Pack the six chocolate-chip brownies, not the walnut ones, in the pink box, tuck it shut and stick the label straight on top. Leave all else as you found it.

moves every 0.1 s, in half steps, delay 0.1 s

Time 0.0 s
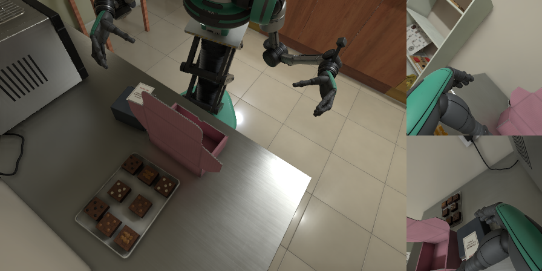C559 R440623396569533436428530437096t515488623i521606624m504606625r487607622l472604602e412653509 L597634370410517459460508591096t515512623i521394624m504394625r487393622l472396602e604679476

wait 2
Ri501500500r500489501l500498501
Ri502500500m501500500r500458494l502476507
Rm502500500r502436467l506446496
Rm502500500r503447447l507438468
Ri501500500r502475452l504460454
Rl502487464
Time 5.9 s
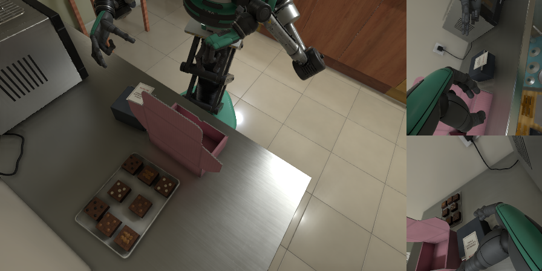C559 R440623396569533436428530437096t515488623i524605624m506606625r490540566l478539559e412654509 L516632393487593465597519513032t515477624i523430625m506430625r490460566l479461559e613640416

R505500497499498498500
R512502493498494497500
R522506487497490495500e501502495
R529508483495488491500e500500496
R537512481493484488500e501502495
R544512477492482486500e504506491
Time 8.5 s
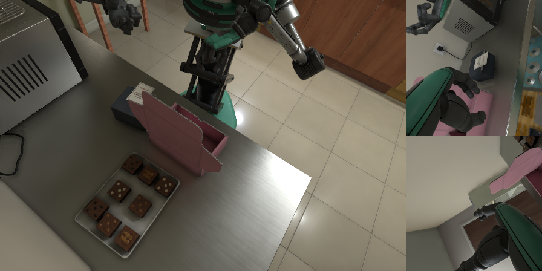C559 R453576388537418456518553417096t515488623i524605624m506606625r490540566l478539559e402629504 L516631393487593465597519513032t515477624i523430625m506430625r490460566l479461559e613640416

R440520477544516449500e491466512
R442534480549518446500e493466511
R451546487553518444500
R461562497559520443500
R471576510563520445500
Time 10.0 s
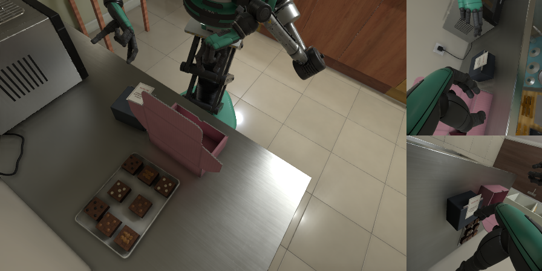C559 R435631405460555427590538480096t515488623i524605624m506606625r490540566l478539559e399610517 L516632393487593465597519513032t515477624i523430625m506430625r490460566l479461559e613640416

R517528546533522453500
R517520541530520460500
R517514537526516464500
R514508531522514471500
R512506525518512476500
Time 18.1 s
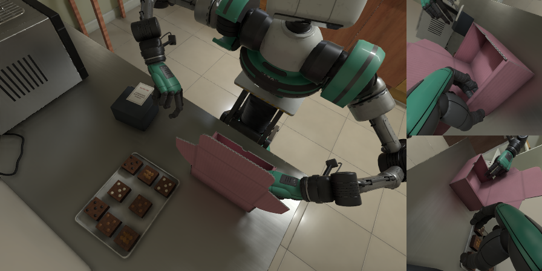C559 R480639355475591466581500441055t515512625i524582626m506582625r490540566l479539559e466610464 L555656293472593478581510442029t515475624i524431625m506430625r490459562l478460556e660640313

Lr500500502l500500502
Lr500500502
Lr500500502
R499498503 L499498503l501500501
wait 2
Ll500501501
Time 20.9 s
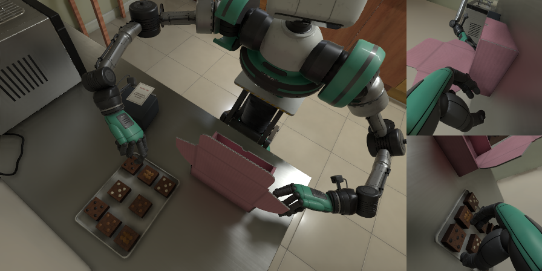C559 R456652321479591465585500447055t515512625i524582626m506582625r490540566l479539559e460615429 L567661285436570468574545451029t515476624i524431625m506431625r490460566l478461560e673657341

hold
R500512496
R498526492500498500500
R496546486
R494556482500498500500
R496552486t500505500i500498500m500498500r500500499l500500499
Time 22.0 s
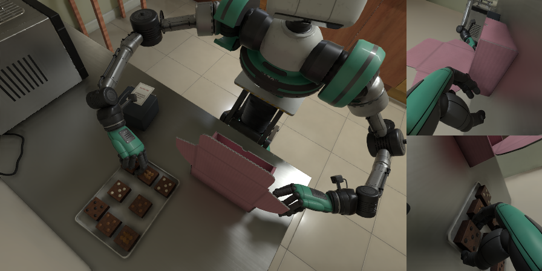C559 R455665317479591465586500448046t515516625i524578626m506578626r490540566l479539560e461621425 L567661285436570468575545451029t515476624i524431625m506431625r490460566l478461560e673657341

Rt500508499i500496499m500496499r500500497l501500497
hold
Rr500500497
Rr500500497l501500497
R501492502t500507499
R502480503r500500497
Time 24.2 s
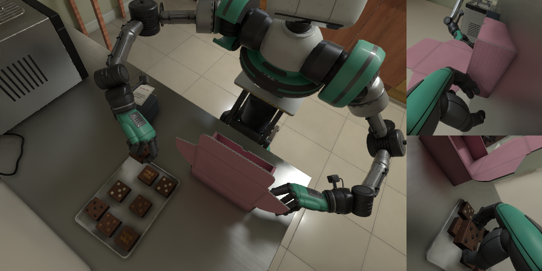C559 R468646322477591466584501445044t515518624i524577625m506577625r490542557l479541552e460614432 L565663286437571468575545451029t515476624i524431625m506431625r490460566l478461560e673657340

R572478576e502486575 L491502505
R578486563e504486558
R585490539
R595496508
R601496483
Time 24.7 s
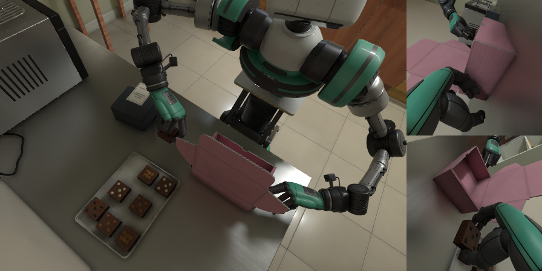C559 R489643335477591466583500444044t515518624i524577625m506577625r490542557l479541552e460611442 L563663287436570468575545451029t515476624i524431625m506431625r490460566l478461560e673657340

R605500469502498499500
R607500466e499490427
R608500463e505486416 L500500500
R608498463e511486411
R605500458e518490404
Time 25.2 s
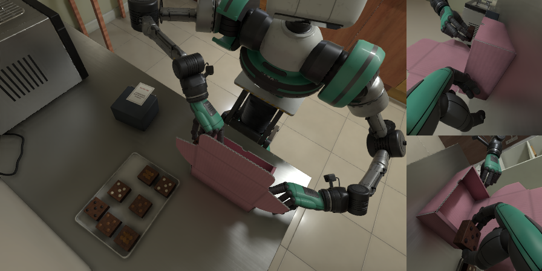C559 R516643326477592467584501445044t515518624i524577625m506577625r490542557l479541552e461609422 L563663287437570468575545451029t515476624i524431625m506431625r490460566l478461560e673657340

R602500452e526488402
R594504447e535488401
R585510448
R570528457
R551544468
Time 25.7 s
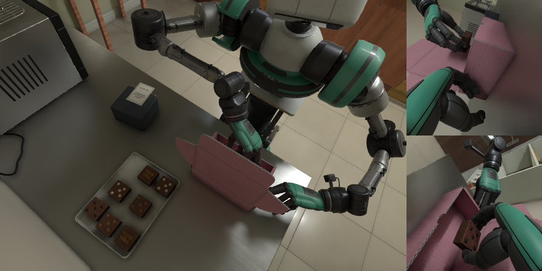C559 R540645313477592467584501445044t515518624i524577625m506577625r490542557l479541552e469607398 L563663287436570468575545451029t515476624i524431625m506431625r490460566l478461560e673657340

R527562482
R509572492
R500568500
R498556501e499522503
R498538501t500504499i500498500m500498499r500500502l501500501
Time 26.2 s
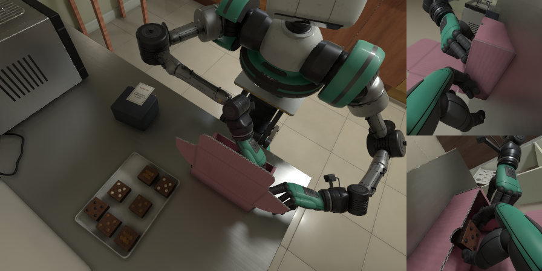C559 R543662310478592466584500445044t515518624i524577625m506577625r490542557l479541552e471615395 L563663287436570468575545451029t515476624i524431625m506431625r490460566l478461560e673657340

R500522500t500499500i500501500m500501500r500497503l501499504
R501510502t500496500i500503500m500503500r500499505l501497505
R500500500t500496500l500498506
R500488500m500502500r500500502
R498474501r500500502l500500502
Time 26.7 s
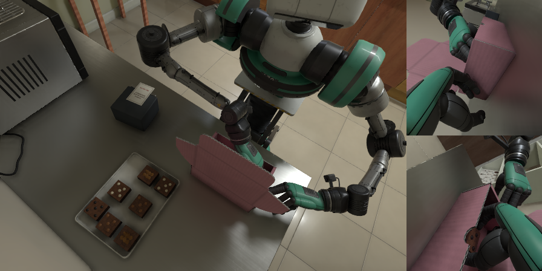C559 R543664310478591466584500445051t515514624i524580625m506579625r490541563l479539559e471615395 L563663287436570468575545451029t515476624i524431625m506431625r490460566l478461560e673657340

R498450504r500500502
R492432507r500500502
R482422513r500500502
R466426522
R446444534e472474556
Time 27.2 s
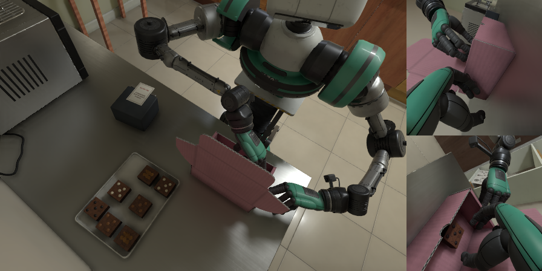C559 R539648313478591466584500445051t515514624i524580625m506580625r490541565l479539559e469609399 L563663287436570468574545451029t515476624i524431625m506431625r490460566l478461560e673657340

R429464546t500499500i500501500m500501500e465486576
R414482555e464502593
R407492559e468508604
R402498555
R398500548
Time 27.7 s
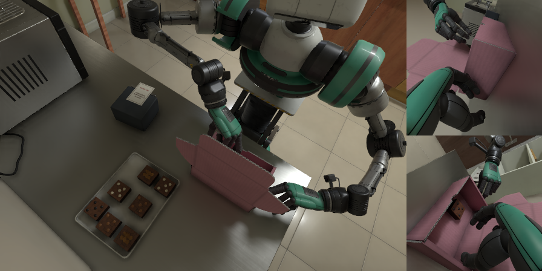C559 R518643326478591466584500445053t515513624i524581625m506581625r490541565l479539559e461608423 L563663287436570468574545451029t515476624i524431625m506431625r490460566l478461560e673656340

R393502539
R390502529
R390502525
R393500518
R399500501e501500522
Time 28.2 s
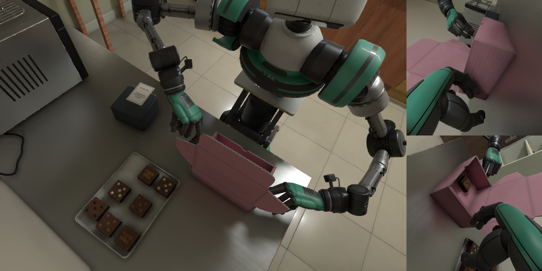C559 R490643334478591466584500445053t515513624i524581625m506581625r490541565l479539559e460612441 L563663287436570468574545451029t515476624i524431625m506431625r490460566l478461560e673656340

R407504480e499498494
R420506449
R432508426
R451510415
R471514415
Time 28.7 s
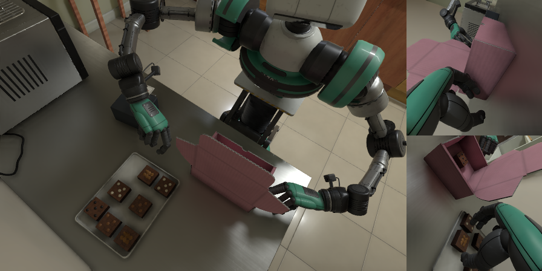C559 R471645322478592467584500445053t515513624i524581625m506581625r490541565l479539559e460613430 L563663287437570468575545451029t515476624i524431625m506431625r490460566l478461560e673657340

R507518424498498501500
R539520436e510500441
R561522450498496501500
R568518463
R556516477498496501500
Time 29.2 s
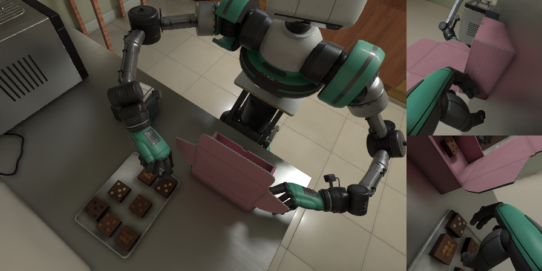C559 R479650306479592466585500447053t515513624i524581625m506581625r490541565l479539559e462614415 L563663287436570468575545451029t515476624i524431625m506431625r490460566l478461560e673657340

R536510486
R518506494
R506500499500500500500
hold
hold
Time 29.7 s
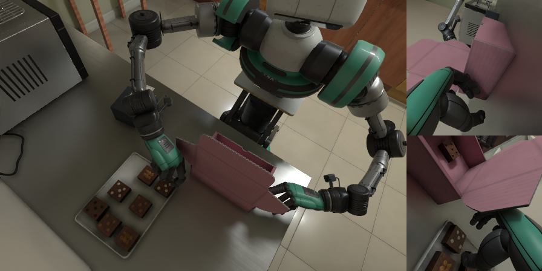C559 R484651304479591465586500448053t515513624i524581625m506581625r490541565l479539559e463614413 L563663287436570468575545451029t515476624i524431625m506431625r490460566l478461560e673657340

R500512496
R498526489
R497546483
R495556480t500501500m500499500e507518484
R495552484
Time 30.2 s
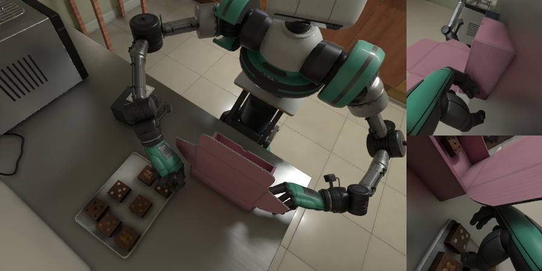C559 R484660301479592466586500448053t515513624i524581625m506581625r490541565l479539559e464617410 L563663287436570468575545451029t515476624i524431625m506431625r490460566l478461560e673657340

R498538492t500503500i500497500m500497500
R499522498t500505500i500495500m500495500
R498508501
R498504501t501502500i500499500m500499500
Rt501506500i499497500m500498500r500500499l500501499
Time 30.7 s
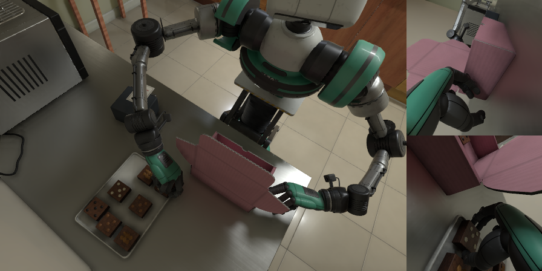C559 R483665300479591465586500448046t515516624i524578625m506577625r490541565l479539559e464619409 L563663287436570468575545451029t515476624i524431625m506431625r490460566l478461560e673657340

Rt501507499i499496500m500497499r500500497l501500497
hold
Rt501507499i500495500r500500497l501500497
Rm500497500r500500497l500500498
Rl500500498
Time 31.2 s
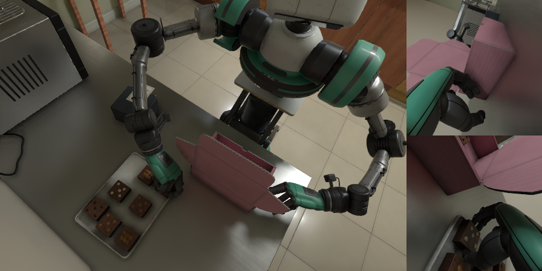C559 R483665300479591465586500448044t515518624i524578625m506576625r490540562l479539556e464620410 L563663287436570468575545451029t515476624i524431625m506431625r490460566l478461560e673657340

R498502501r500500497l500501498
R499494503m500497499
R500484504r500501498l500501498
R503466505i500495499m500497499l500501499
R507452508t501507499l500501499
R507454508r499501499
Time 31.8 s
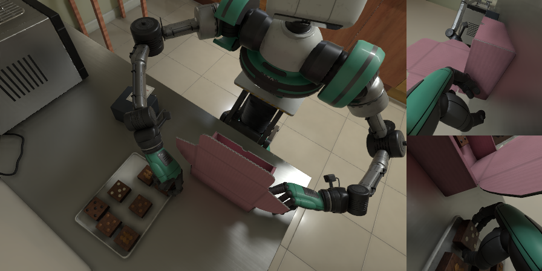C559 R484660301479591465586500448042t515518624i524577625m506574625r490541558l478540553e464617410 L563663287436570468575545451029t515476624i524431625m506431625r490460566l478461560e673657340

R503468505
R501484502
Rm500498500
hold
hold
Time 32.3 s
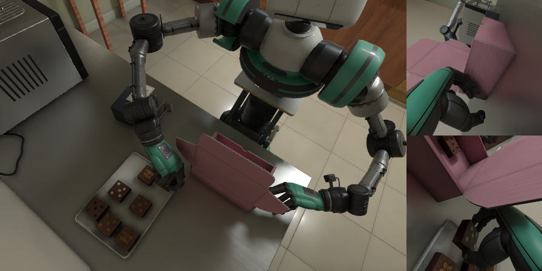C559 R484655302479591465586500448042t515519624i524577625m506574625r490542558l478541552e463616411 L563663287436570468575545451029t515476624i524431625m506431625r490460566l478461560e673657340

R491496505
R479490512
R458482524500502500500e492488526
R442476536500504500500
R435470547500504500500
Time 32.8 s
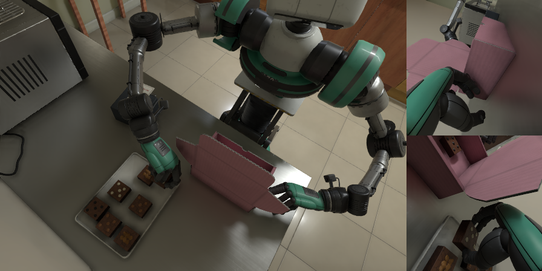C559 R479652305479591465585500448041t515519624i524577625m506574625r490542558l478541552e462614416 L563663287436570468574545451029t515476624i524431625m506431625r490460566l478461560e673657340

R441470557500504500500
R466470568500504500500
R496474576
R530478584e495486579
R552482585
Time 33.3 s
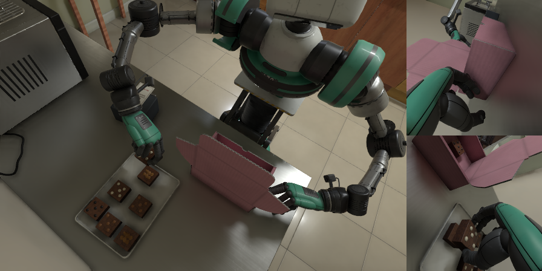C559 R470645322477591466584500445041t515519624i524577625m506574625r490542558l478541552e460613433 L563663287436570468574545451029t515476624i524431625m506431625r490460566l478461560e673657340

R568486574
R577490553
R588494520
R597496492502500499500
R605498474e497486446
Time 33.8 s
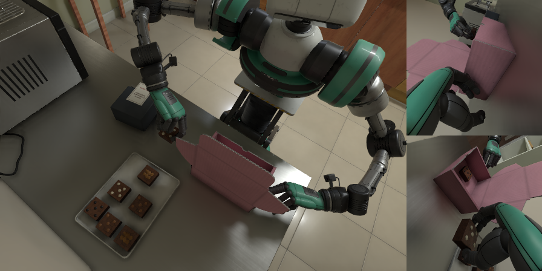C559 R489643335477591466584500445041t515519624i524577625m506574625r490542558l478541552e460611441 L563663287436570468575545451029t515476624i524431625m506431625r490460566l478461560e673657340

R607500466
R606498464
R604502465
R596508465
R585520467e514496425
